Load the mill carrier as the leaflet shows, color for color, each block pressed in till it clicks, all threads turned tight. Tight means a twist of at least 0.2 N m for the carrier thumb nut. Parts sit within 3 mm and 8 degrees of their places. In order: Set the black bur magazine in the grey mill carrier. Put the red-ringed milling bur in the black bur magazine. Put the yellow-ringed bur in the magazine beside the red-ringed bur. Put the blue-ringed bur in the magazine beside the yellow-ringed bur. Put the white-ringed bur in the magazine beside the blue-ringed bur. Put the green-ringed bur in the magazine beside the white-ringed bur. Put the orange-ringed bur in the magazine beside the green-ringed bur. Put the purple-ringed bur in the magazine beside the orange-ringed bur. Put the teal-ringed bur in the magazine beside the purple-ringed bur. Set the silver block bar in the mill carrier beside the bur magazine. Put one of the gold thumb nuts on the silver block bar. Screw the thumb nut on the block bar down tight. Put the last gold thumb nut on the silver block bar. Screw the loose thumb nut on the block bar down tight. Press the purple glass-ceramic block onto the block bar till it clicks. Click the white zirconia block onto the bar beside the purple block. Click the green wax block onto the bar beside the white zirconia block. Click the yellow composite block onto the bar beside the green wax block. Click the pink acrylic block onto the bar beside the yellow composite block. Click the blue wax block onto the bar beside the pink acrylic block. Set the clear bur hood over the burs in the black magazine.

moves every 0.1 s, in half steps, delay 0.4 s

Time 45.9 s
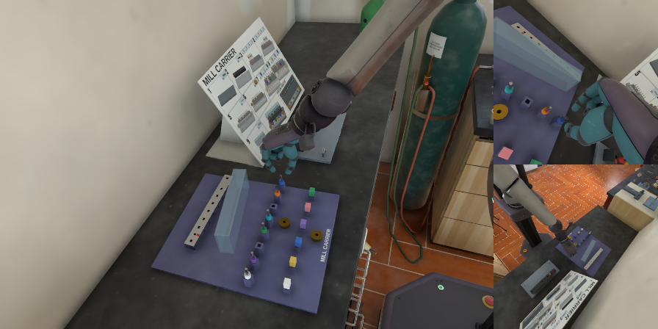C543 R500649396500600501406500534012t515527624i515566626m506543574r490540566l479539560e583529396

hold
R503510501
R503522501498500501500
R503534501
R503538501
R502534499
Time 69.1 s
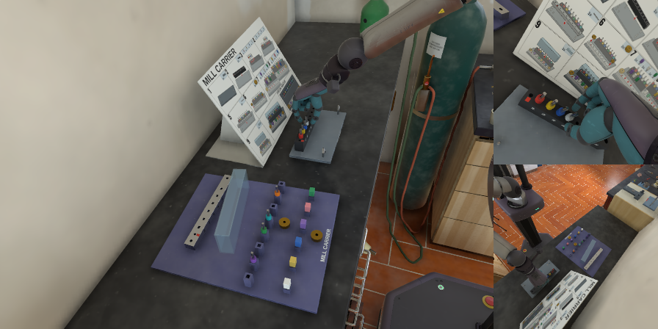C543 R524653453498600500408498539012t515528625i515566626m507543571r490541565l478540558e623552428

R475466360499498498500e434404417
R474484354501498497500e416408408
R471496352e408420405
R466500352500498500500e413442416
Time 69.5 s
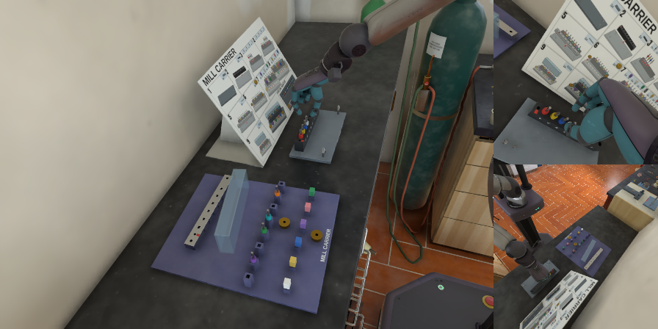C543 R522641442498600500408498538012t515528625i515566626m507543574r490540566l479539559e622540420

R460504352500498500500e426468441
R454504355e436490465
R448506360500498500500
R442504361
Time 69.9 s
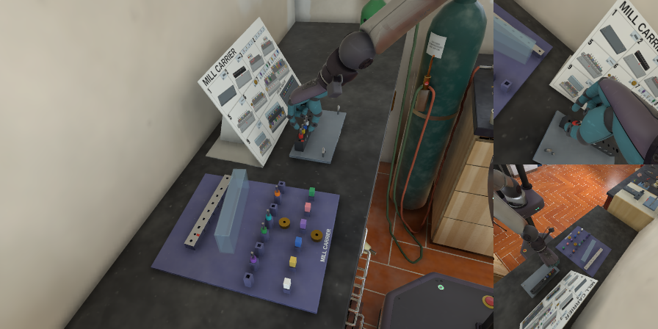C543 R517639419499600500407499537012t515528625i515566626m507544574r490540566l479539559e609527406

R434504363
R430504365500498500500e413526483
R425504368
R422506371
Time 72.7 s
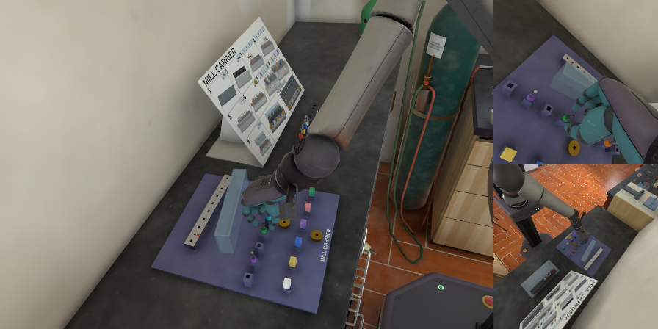C543 R487655361500600500406500534012t515528625i515566626m507544574r490540566l479539559e565543395

hold
hold
Rt500506500i500494500
hold
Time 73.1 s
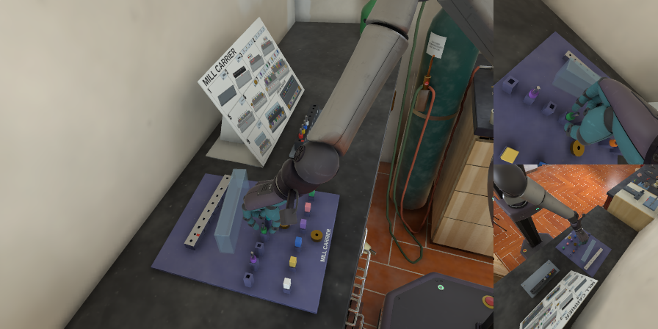C543 R487657361500600500406500534012t515528625i515566626m507544574r490540566l479539559e564545395

Rt500506500i501494500
Rt500505500i501494500
Rt500505500i501494500
Rt500502499i500497499
Rt501506497i501493497m500500498r500500499l500500499
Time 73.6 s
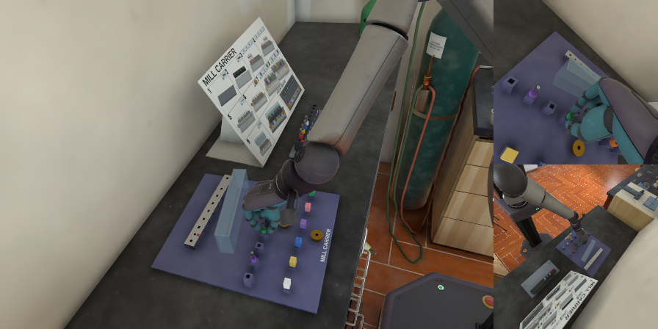C543 R487657361500600500406500534004t515533625i515560626m507544574r490540566l479539559e564545395

Rt501511496i502489496m500500497r500500497l500500497
R502488499t501512496i502489496m500500497l501500497
R502470499i502489496m500500497r500500497
R503446501t501512497i502488496m500500497r500500497l501501498
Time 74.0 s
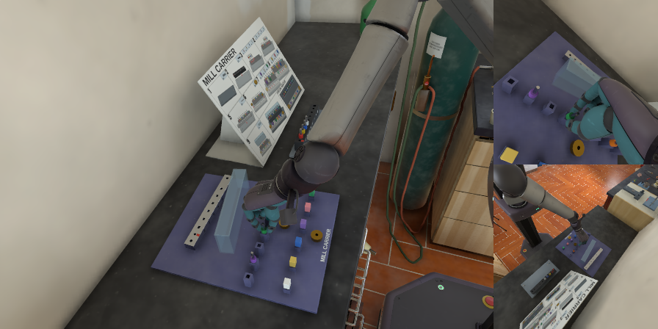C543 R487657361500600500406500534001t515534624i516558626m507544574r490540566l479539559e564545395

R504428503m500500497l500500498e537458493
R512416519t502512496m500500497r500500497l500500498e554448500
R521410547501502502500t502512496i502487495m500500497l500500498e572442509
R536416581m500500497r500501497l500501498
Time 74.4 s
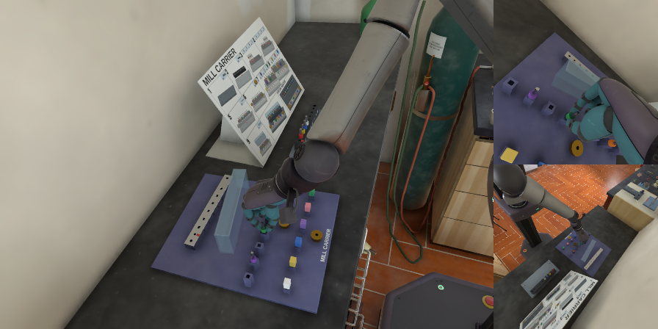C543 R487654361500600500406500534000t515535624i516557625m507544570r490540562l479540556e566543394

R545432607m500500497l500501498
R553450623
R555464633498502501500m500501498r500501498l500501499
R559472636
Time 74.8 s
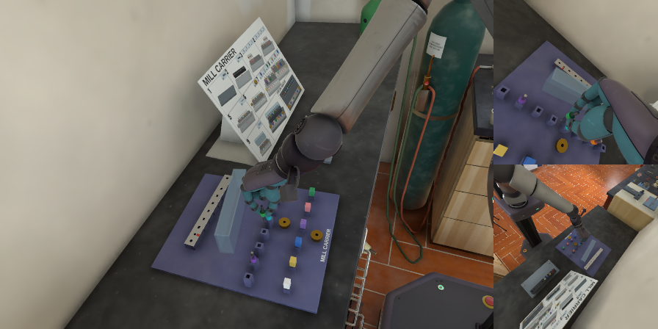C543 R489641366499600501406499535000t515536624i516557625m507544566r490540559l479540553e575534395

R558474639e590484533
R558476639500502500500r499502499e589494536
R558476639
R558478639500502500500
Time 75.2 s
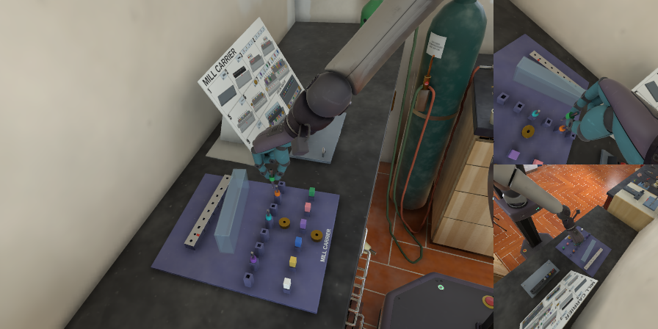C543 R497635386499600500407499535001t515536624i516557625m507545563r490542556l478541551e590527399

R558478639
R558478639
R560478638501502502500
R560482638
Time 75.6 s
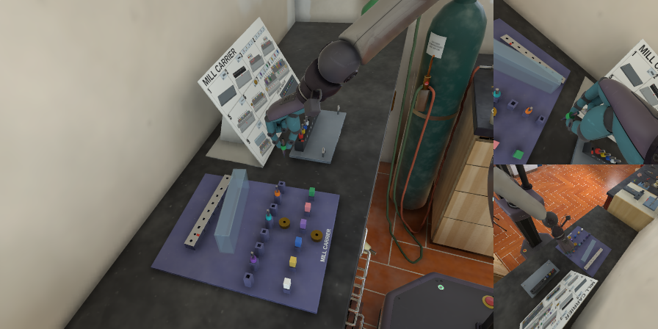C543 R506631407499600500407499536001t515536624i516557625m507545563r490543556l478542551e604527405

R560490638
R559504636500502500500
R556520635498502501500e566576556
R552548622e548578552
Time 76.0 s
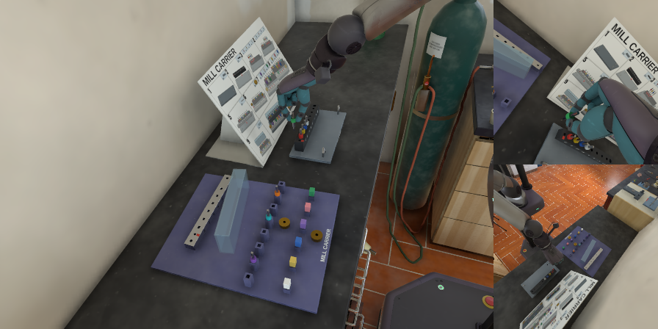C543 R514628428499600500407499537001t515536624i516557625m507545563r490543556l478542551e618533414

R544576601501502502500e529578548
R533594571e512570541
R521590541e497552530
R512570519e489534519
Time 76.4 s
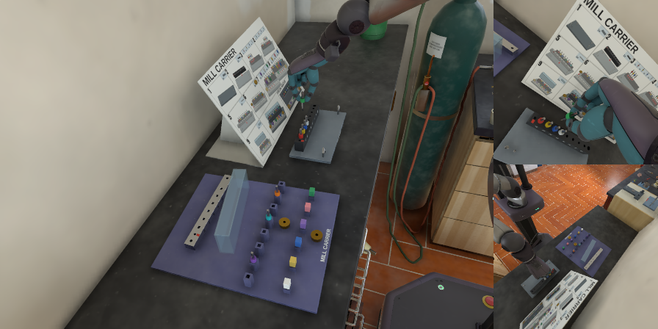C543 R523630449498600499408499538001t515536624i516557625m507545563r490543556l478542551e629544423

R504542504e489516510
Re493506504
hold
R501500497
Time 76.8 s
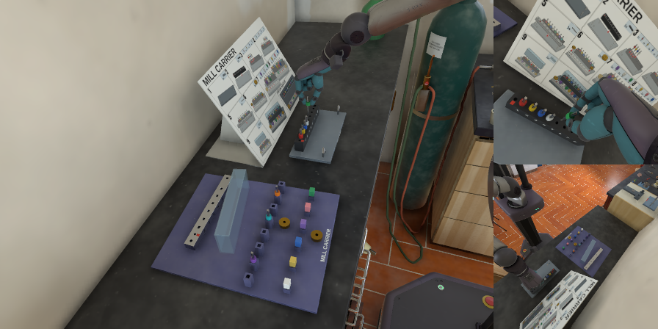C543 R527644458498600500408498539001t515536624i516557625m507545563r490543556l478542551e631554428

hold
hold
hold
hold
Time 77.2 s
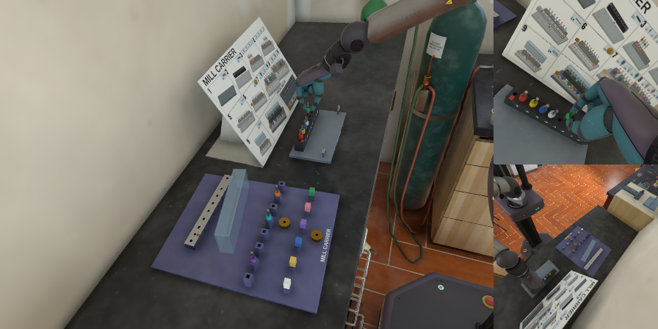C543 R527647459498600500408498539001t515536624i516557625m507545563r490543556l478542551e630554429

R500498496
hold
hold
R500498496
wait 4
R502502499498500501500
R500506500
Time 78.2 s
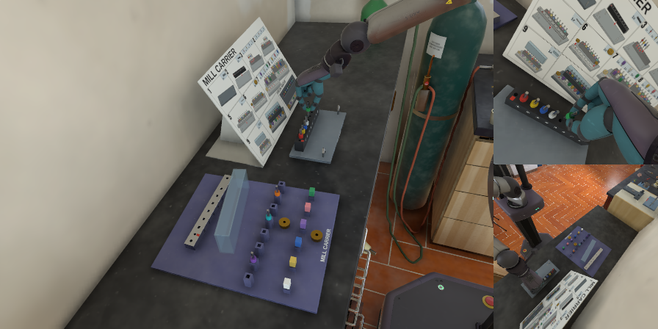C543 R527647458498600500408498539001t515536624i516557625m507545563r490543556l478542551e630554429

R500508500
R502508499
hold
R502504499
R501504497
R501504497
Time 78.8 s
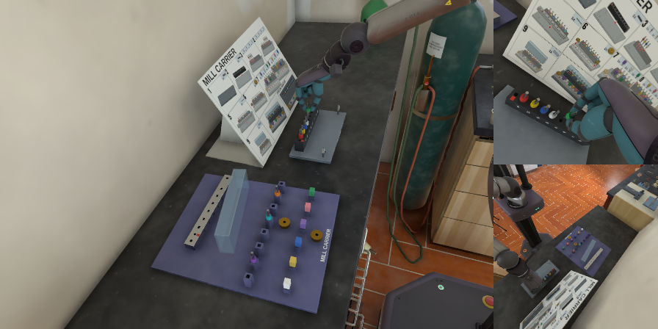C543 R526648458498600499408498539001t515536624i516557625m507545563r490543556l478542551e630555429

R501506497
R501508497
R502512499
R502512499
